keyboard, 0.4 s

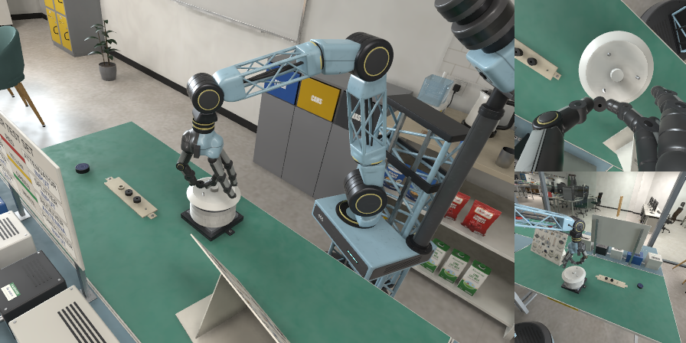R -94 639 840, -1 100 0, 99 1 -14, 19, tips 0 -23 176, 30 95 176, 0 19 178, -30 102 174. Base. Camera 826, 7 57 82, 99 -12 0

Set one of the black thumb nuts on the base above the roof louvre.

> d7 f7 s2 q2 x15
